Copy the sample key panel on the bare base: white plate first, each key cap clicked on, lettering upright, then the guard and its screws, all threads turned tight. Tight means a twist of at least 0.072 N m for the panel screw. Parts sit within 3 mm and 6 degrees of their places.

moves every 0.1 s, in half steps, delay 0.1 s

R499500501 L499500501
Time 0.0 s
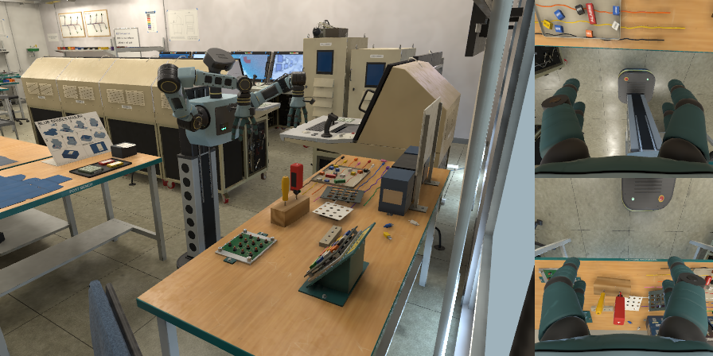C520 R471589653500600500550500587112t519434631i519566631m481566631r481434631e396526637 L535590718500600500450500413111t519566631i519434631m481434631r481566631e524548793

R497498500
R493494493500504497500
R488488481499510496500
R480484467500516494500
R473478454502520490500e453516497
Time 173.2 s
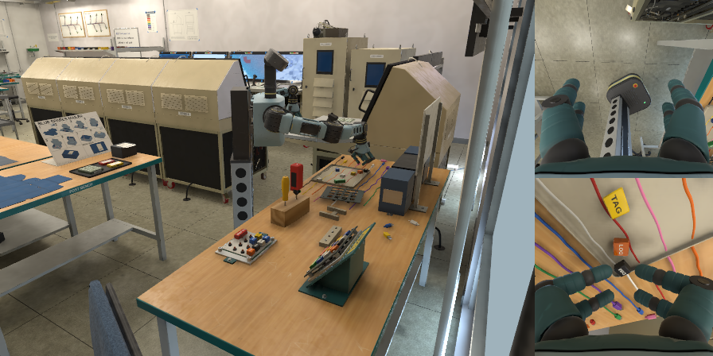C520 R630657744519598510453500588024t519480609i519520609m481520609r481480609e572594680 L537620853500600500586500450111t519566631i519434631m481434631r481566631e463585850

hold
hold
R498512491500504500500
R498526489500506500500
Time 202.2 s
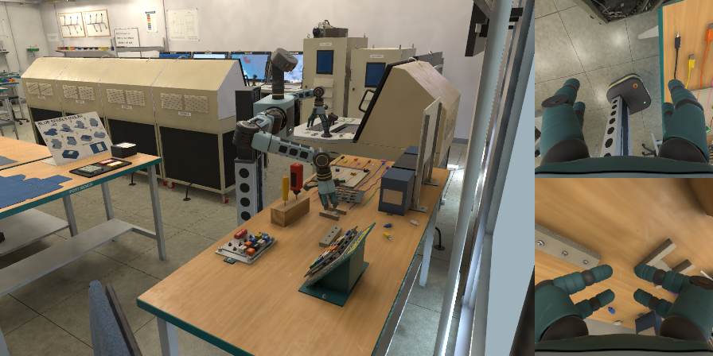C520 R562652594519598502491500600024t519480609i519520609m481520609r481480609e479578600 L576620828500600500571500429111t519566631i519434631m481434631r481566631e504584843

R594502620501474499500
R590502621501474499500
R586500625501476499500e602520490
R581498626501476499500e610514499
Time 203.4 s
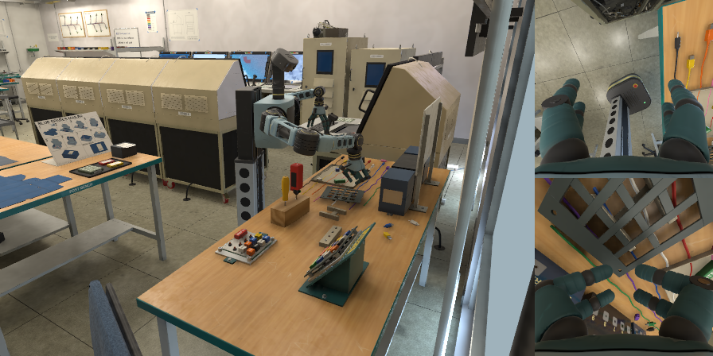C520 R603652663516598510450500587024t519480609i519520609m481520609r481480609e534587607 L576620828500600500571500429111t519566631i519434631m481434631r481566631e504584843

R541502645503480497500e594506584
R538504644503480497500e587510594
R534506646503480497500
R531506646500480497500
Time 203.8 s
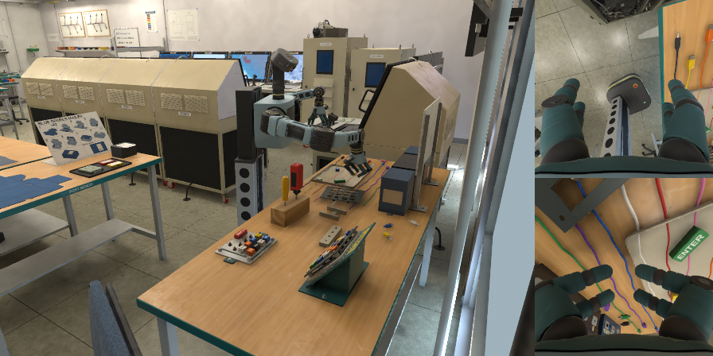C520 R610653690515598512439500579024t519480609i519520609m481520609r481480609e552588622 L576620828500600500571500429111t519566631i519434631m481434631r481566631e504584843

R528508645501480499500
R525510645503480497500
R524512644503480497500
R522512635502482496500
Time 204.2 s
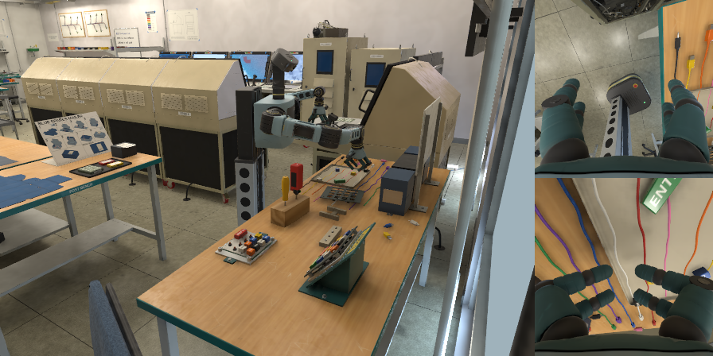C520 R616655717513598514429499571024t519480609i519520609m481520609r481480609e563591644 L576620828500600500571500429111t519566631i519434631m481434631r481566631e504584843

R517510610502486496500
R513506578502490496500
R507502543
hold
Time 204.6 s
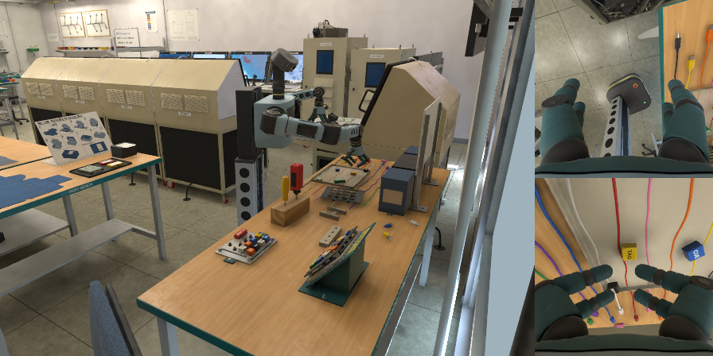C520 R619657736512598515423500564024t519480609i519520609m481520609r481480609e567593665 L576620829500600500571500429111t519566631i519434631m481434631r481566631e504584843

hold
hold
hold
hold
hold
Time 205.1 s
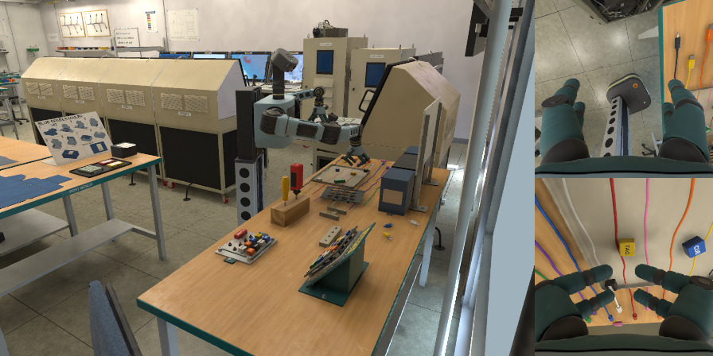C520 R619657737513598516423500564024t519480609i519520609m481520609r481480609e567593667 L576620828500600500571500429111t519566631i519434631m481434631r481566631e504584843

R497498497
R497498494
hold
R497500497
hold
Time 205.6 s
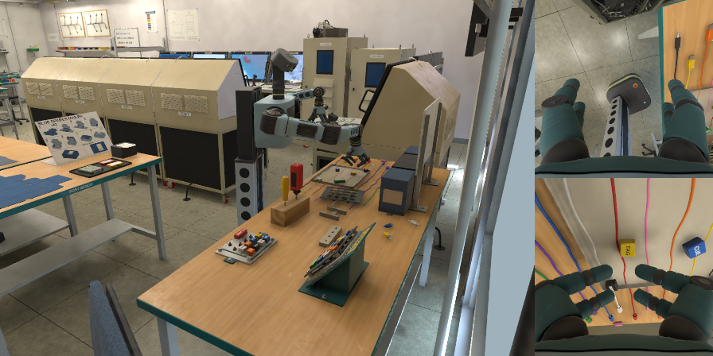C520 R619657737513598516423500564024t519480609i519520609m481520609r481480609e567593666 L576620828500600500571500429111t519566631i519434631m481434631r481566631e504584843

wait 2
R494512500
R491526502
R490534504
R490534504
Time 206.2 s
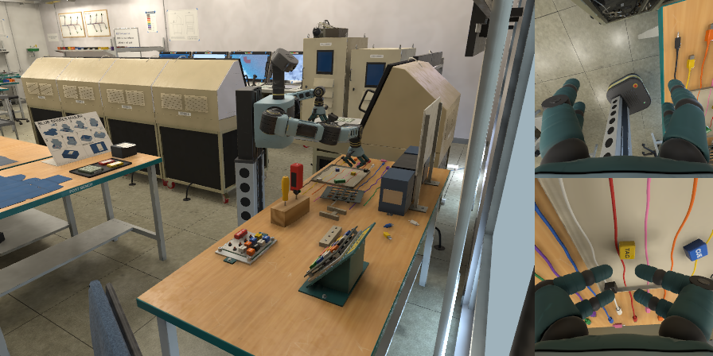C520 R619659737513598516423500564024t519480609i519520609m481520609r481480609e567594667 L576620828500600500571500429111t519566631i519434631m481434631r481566631e504584843

R494530503
R496526501t500505500i500495500m500495500r500505500
R497516500
R497506497t500505500i500495500m500495500r500505500
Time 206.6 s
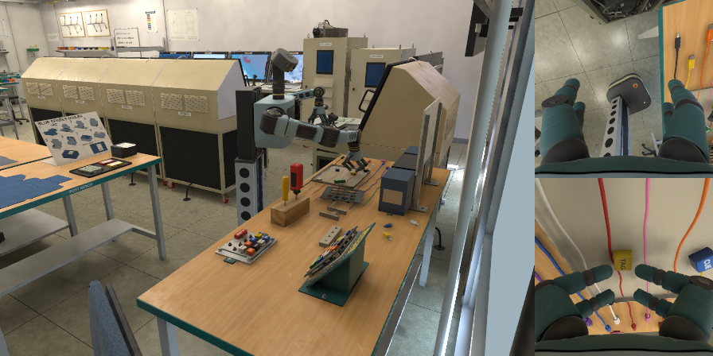C520 R618665738513598516423500564022t519481609i519519609m481519609r481481609e566597668 L576620828500600500571500429111t519566631i519434631m481434631r481566631e504584843

Rt500501500i500495500m500495500r500505500
Rt500499500i500499500m500495500r500505500
Rm500495500r500505500
Ri500501499m500495500r500505500
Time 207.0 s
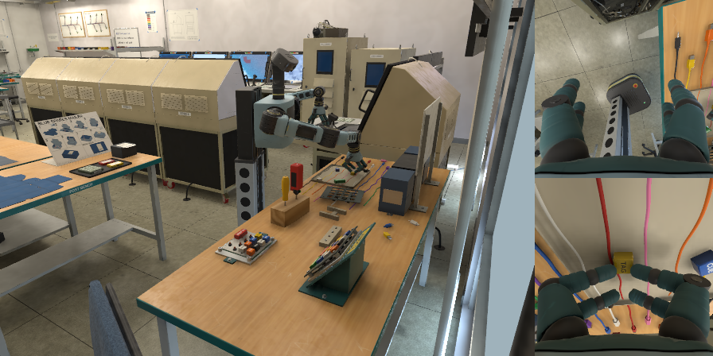C520 R617666738513598516423500564014t519484609i519515610m481513609r481487609e566597668 L576620828500600500571500429111t519566631i519434631m481434631r481566631e504584843

Rm500495500r500505500
Rm500495500r500505500
Rt500501500i500498499m500499499r500501499
Rt500503499i500495498m500497497r500502497
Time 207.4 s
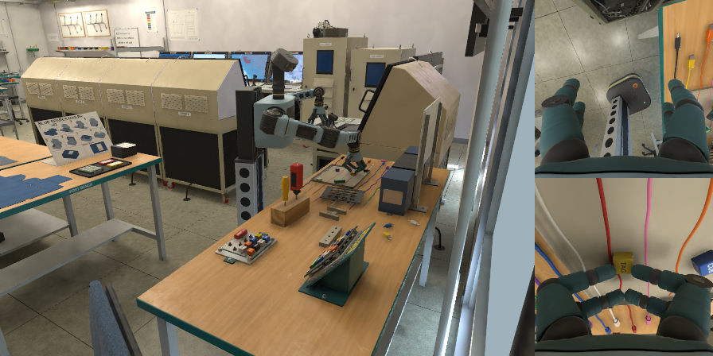C520 R618666738513598516423500564016t519484609i519516609m481507610r481493609e566597668 L576620828500600500571500429111t519566631i519434631m481434631r481566631e504584843

hold
R499496499r500503498
R499482499t500502499i500496498m500497498r500503498
R499466493t500503499i500495498m500496498r500504498
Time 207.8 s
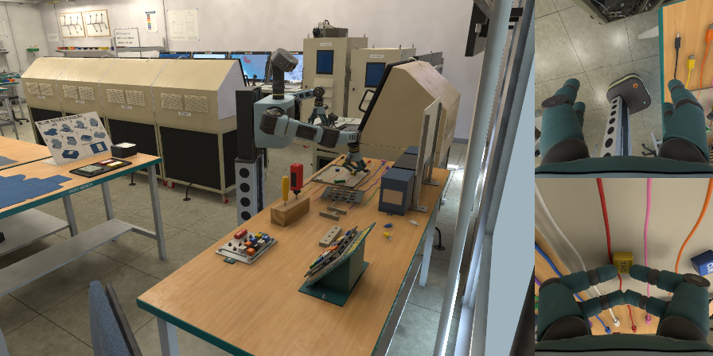C520 R618666738513598516423500564012t519486608i519513608m481507608r481494608e566597668 L576620828500600500571500429111t519566631i519434631m481434631r481566631e504584843

R495456472500508500500
R494458446500516500500
R492462409500528500500t500504498i500495497m500496497r500504498
R489466379501536501500t500504497i500493496m500495496r500505497
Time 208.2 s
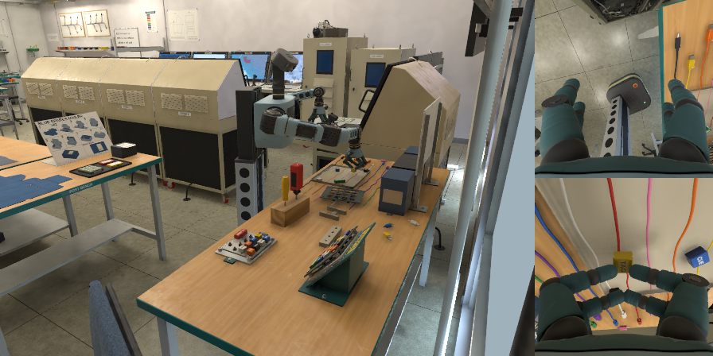C520 R617658731515598515428500569011t519486609i519513609m481506608r481494608e566594662 L576620828500600500571500429111t519566631i519434631m481434631r481566631e504584843

R488466361501542501500t500505497i500492495m500493496r500506496
R483468355500544503500t500506496i500491494m500493495r500507495
R480468355499544501500i500490493m500492494r500508495
R476470356499546501500t500507496m500491494r500508494e449472395
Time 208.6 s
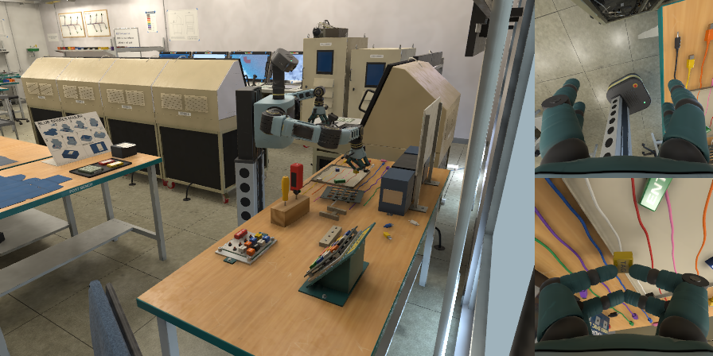C520 R615653707518598512448500585011t519486609i519513609m481506608r481495608e562590641 L576620828500600500571500429111t519566631i519434631m481434631r481566631e504584843

R473470356499548501500t500507495i500489492m500491493r500509493e440472400
R467472356500548503500
R462474358500548503500
R456476358500550503500
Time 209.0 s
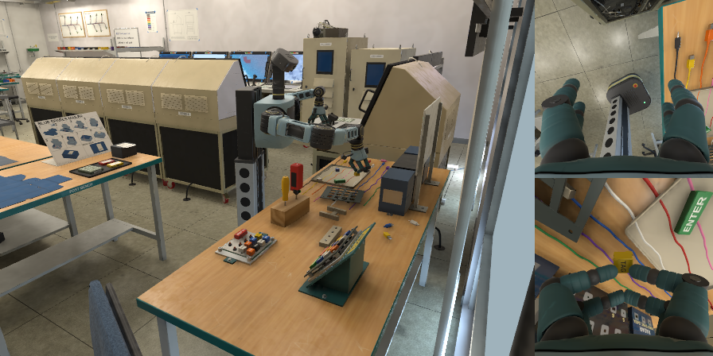C520 R611647681521598506475499597011t519486609i519513609m481505608r481495608e552586622 L576620828500600500571500429111t519566631i519434631m481434631r481566631e504584843

R450478361499552501500
R443478362499552501500
R437482365499552501500
R433484366500552503500
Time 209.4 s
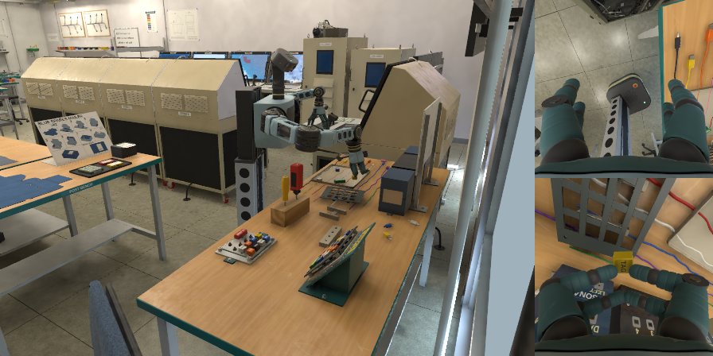C520 R602643656522598499506499600011t519486609i519513609m481505608r481495608e535584607 L576620828500600500571500429111t519566631i519434631m481434631r481566631e504584843

R430486368500552503500
R426488370498554504500
R424490371499554501500
R423492372499554501500
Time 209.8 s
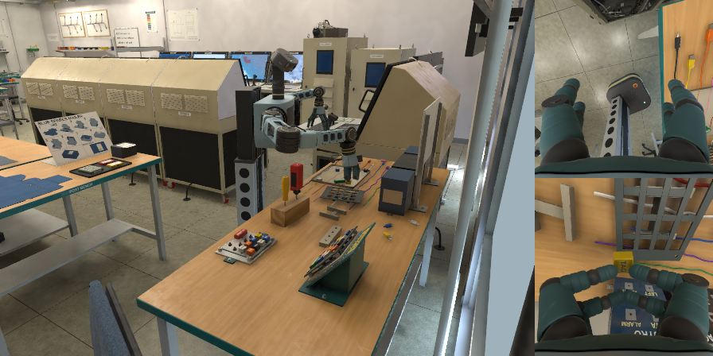C520 R590641632520598493538499592011t519486609i519513609m481505608r481495608e515582599 L576620828500600500571500429111t519566631i519434631m481434631r481566631e504584843

R420494372499554501500
R417496375499554501500
R416496376499554501500
R414498378499554501500
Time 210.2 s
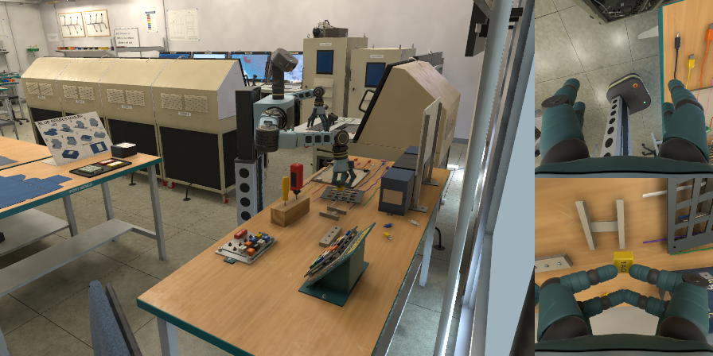C520 R576640609516598487566499575011t519486609i519513609m481505608r481495608e495580597 L576620828500600500571500429111t519566631i519434631m481434631r481566631e504584844

R411502380499554501500
R407504385499552501500e424494518
R401506390499552501500e428498523
R397508394499552501500e434500523
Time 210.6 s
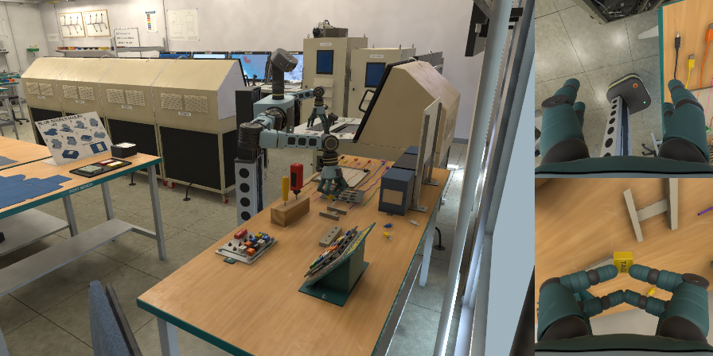C520 R559640587511598482587499549011t519486609i519513609m481505608r481495608e479578600 L576620828500600500571500429111t519566631i519434631m481434631r481566631e504584844

R389512401499552501500e435500527
R385514408499552501500e441496530
R379518419499550501500
R374518426499548501500
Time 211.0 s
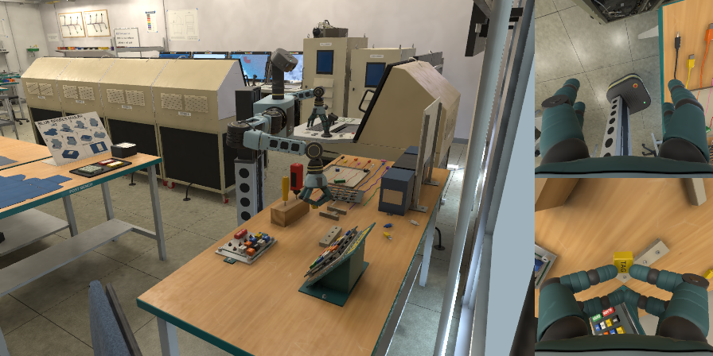C520 R539642569504598480598500518011t519486609i519513609m481505608r481495608e467578605 L576620828500600500571500429111t519566631i519434631m481434631r481566631e504584843

R369520435499546501500
R366522441500546500500e448496538
R363522449500544500500t500507496i500488491e453500538 Le500500500
R363524455499542501500e459502535
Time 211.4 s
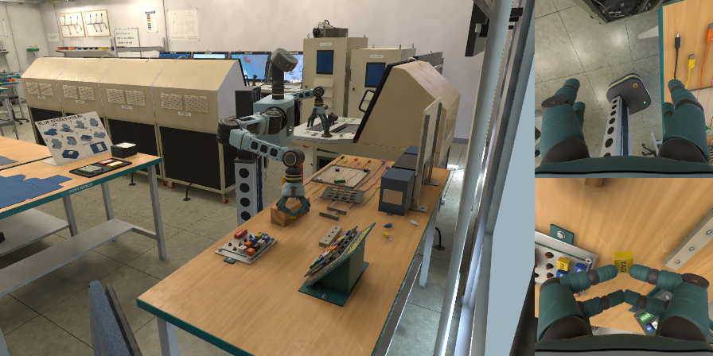C520 R516646557498598480599499489011t519486609i519513609m481505608r481495608e457576612 L576620828500600500571500429111t519566631i519434631m481434631r481566631e504584843

R361526462500540503500e465502533
R361524465499540501500i500489492m500492494r500508494e466500534
R364526468499540501500i500488491m500491493r500509493e473504527
R371524472499536501500
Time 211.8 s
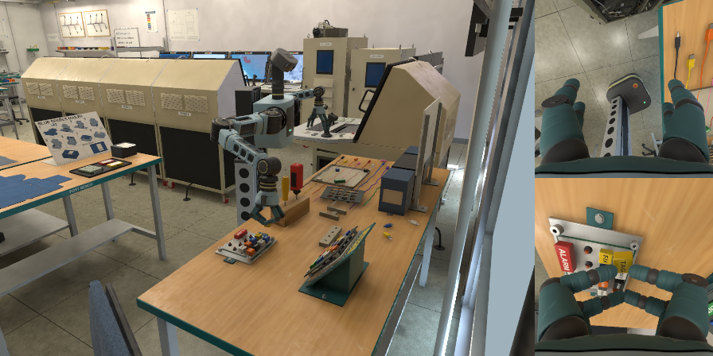C520 R490651550493598481593500464011t519486609i519513609m481505608r481495608e450577618 L576620828500600500571500429111t519566631i519434631m481434631r481566631e504584843

R396518479499528501500
R424514486500520503500
R459506491499512501500
R483502497t500506496i500490493m500492494r500508495
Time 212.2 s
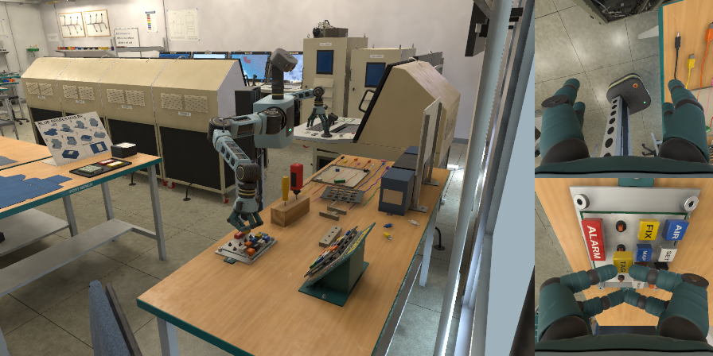C520 R472655546489598482586500449011t519486609i519513609m481505608r481495608e447577622 L576620828500600500571500429111t519566631i519434631m481434631r481566631e504584843

Rt500504497i500493495m500495496r500504497
Rt500503498i500494496m500496498r500503498
hold
Rm500496497
hold
R503500503
hold
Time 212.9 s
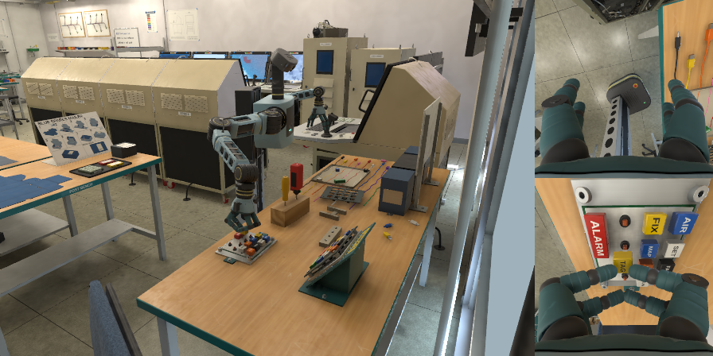C520 R471655546489598482585500448011t519485609i519513609m481506609r481494608e447577622 L576620828500600500571500429111t519566631i519434631m481434631r481566631e504584843

R503500503
hold
hold
hold
R504512499t500505497i500492494m500493495r500507495
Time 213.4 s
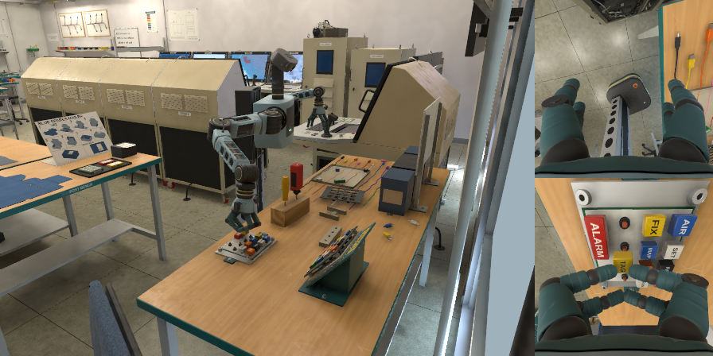C520 R471655546489598482585500448011t519485609i519513609m481506609r481494608e446577622 L576620828500600500571500429111t519566631i519434631m481434631r481566631e504584843

R504524499500502500500t500507495i500490492m500491493r500509493
R504530499i500489492
R501530499
R503526500
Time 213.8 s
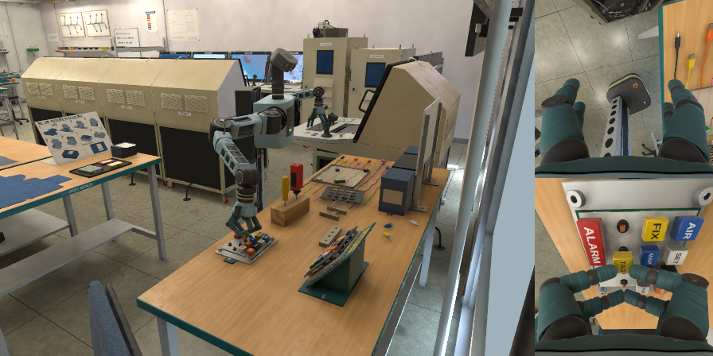C520 R472660546489598482585500447011t519486609i519513609m481505608r481495608e448578620 L576620828500600500571500429111t519566631i519434631m481434631r481566631e504584843

R501524501
R501524501e504512496
R500524500e503514497
R500524500t500509495i500487491m500489491r500511492
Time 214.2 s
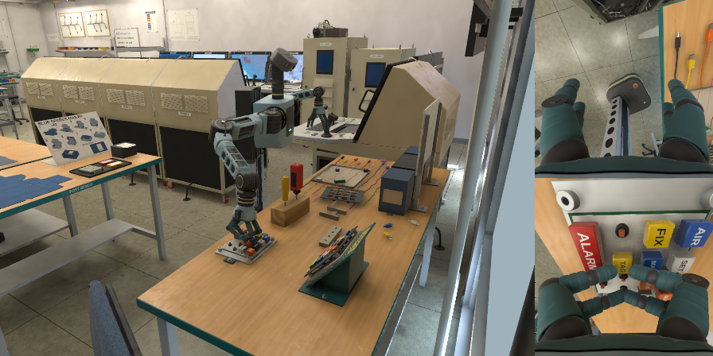C520 R472662546489598482585500447011t519485608i519513608m481505608r481495608e448579620 L576620829500600500571500429111t519566631i519434631m481434631r481566631e504584843

R501520501501500501500t500510494i500486491m500487489r500512490
R503506500t500511493i500484489m500486487r500514488
R503492500t500513492i500482487m500484485r500515486
R503488500t500514491i500481485m500483483r500517484
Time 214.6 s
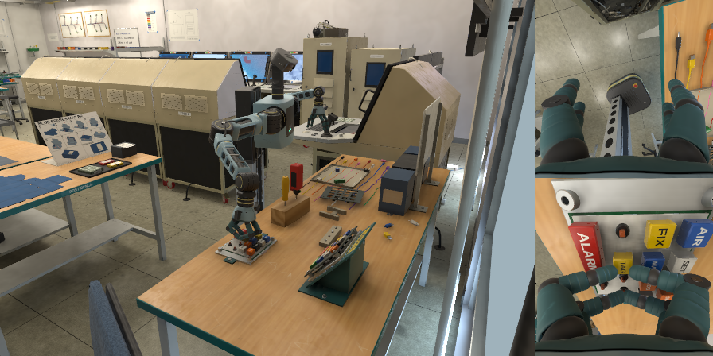C520 R472663546489598483585500447011t519486607i519513607m481505608r481495608e449580619 L576620828500600500571500429111t519566631i519434631m481434631r481566631e504584843

Rt500515489i500480483m500482482r500517483
hold
R501492501i500480481
hold
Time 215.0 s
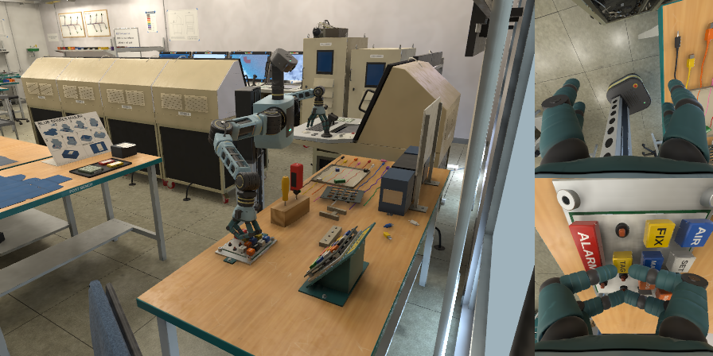C520 R472662546489598483585500447011t519485609i519513609m481505608r481495608e448579620 L576620828500600501571500429111t519566631i519434631m481434631r481566631e504584844

Rt500512491i500484486m500486487r500514488
Rt500504497i500494496m500495496r500505496
Rt500499500i500501500m500501500r500499500
R501492501t500497500i500504500m500503500r500497500
Rt500494500i500506500m500505500r500495500
Rt500495500m500511500r500489500
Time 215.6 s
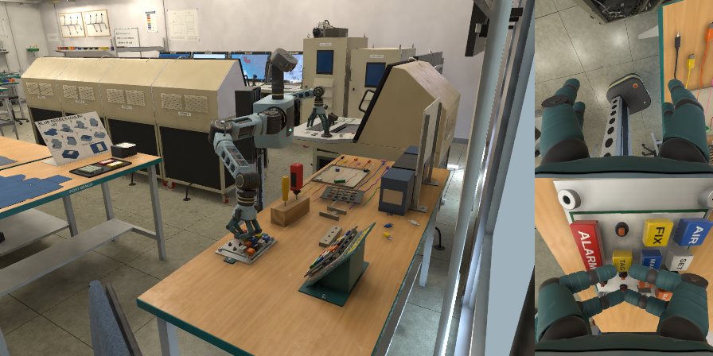C520 R472661546489598482585500447015t519483609i519514609m481508609r481493608e448579620 L576620828500600500571500429111t519566631i519434631m481434631r481566631e504584844

Rt500499500
hold
Rr500496501
Rm500502500
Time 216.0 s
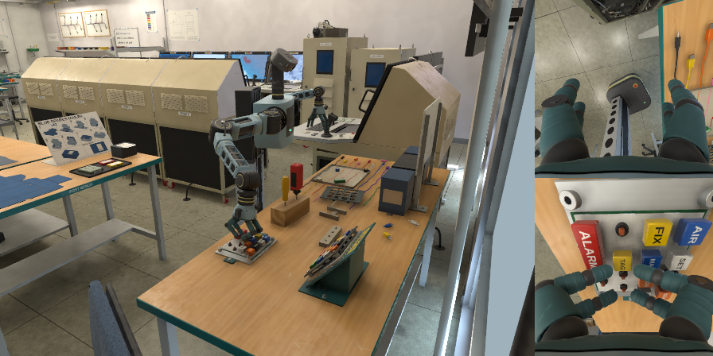C520 R472661546489598483585500447021t519481609i519518609m481517609r481483608e448579620 L576620828500600500571500429111t519566631i519434631m481434631r481566631e504584843

R500496500t500499500i500502500m500503500r500497500
R501482499m500502500r500498500
R507470502500496500500i500501500
R538462509500480500500
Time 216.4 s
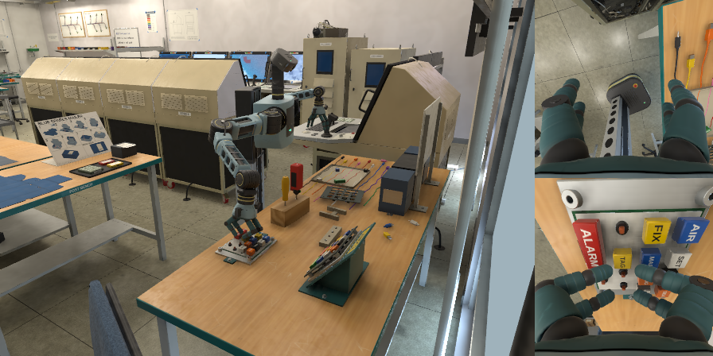C520 R472659546489598483585500447023t519480609i519520609m481520609r481480609e448579620 L576620828500600500571500429111t519566631i519434631m481434631r481566631e504584843

R574462516500458500500e500492500
R611464523500438500500e504494496
R632468528501426499500e515498484
R643470531501420499500e521498478
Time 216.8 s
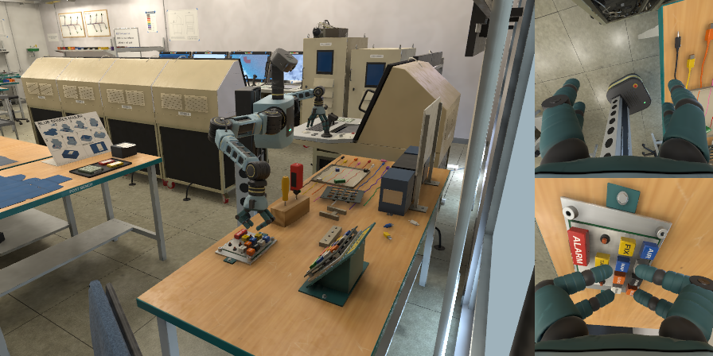C520 R486653549494598480596500472024t519480609i519520609m481520609r481480609e448577620 L576620828500600500571500429111t519566631i519434631m481434631r481566631e504584843

R646472534501416499500e528500471
R647474538501414499500e532506467
R646476542501414499500
R643478545501414499500
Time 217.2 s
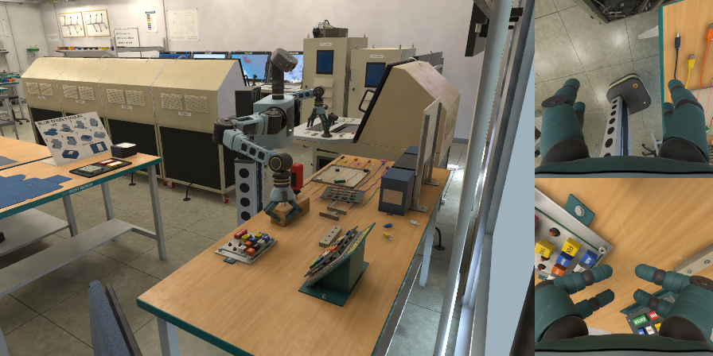C520 R513648555505598480597500525024t519480609i519520609m481520609r481480609e453577615 L576620828500600500571500429111t519566631i519434631m481434631r481566631e504584843

R640480551501412499500
R634484556501412499500
R631486562500412497500e558510463
R623488568500414497500e561512466
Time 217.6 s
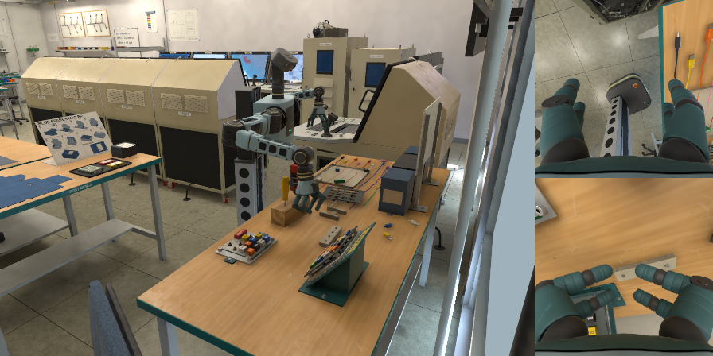C520 R538644565514598486569500572024t519480609i519520609m481520609r481480609e462577608 L576620828500600500571500429111t519566631i519434631m481434631r481566631e504583843

R617488574500414497500
R612492579501412499500
R606494585501412499500
R600496593501412499500
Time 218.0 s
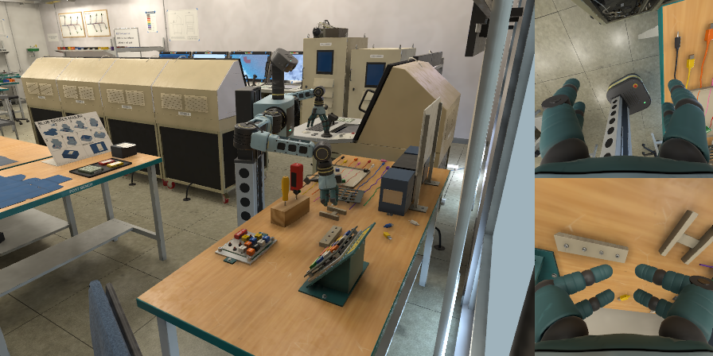C520 R560643578519598496521500598024t519480609i519520609m481520609r481480609e474579602 L576620828500600500571500429111t519566631i519434631m481434631r481566631e504584843

R594498601501412499500
R588500610500412497500
R582500615500412497500
R576502620500414497500
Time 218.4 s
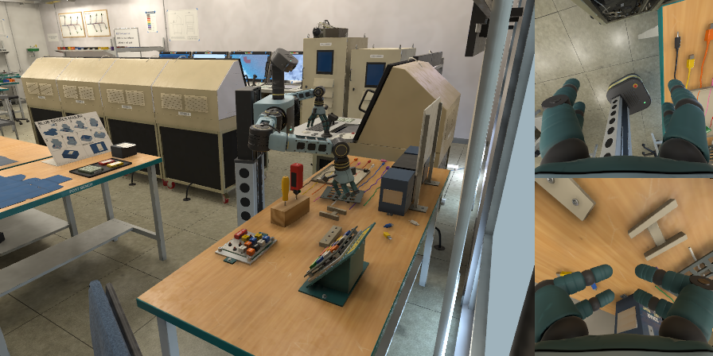C520 R577642597519598507466500594024t519480609i519520609m481520609r481480609e489580598 L576620828500600500571500429111t519566631i519434631m481434631r481566631e504584843

R570504626501414499500e595502497
R566506633501414499500
R563506635501414499500
R558510640501414499500
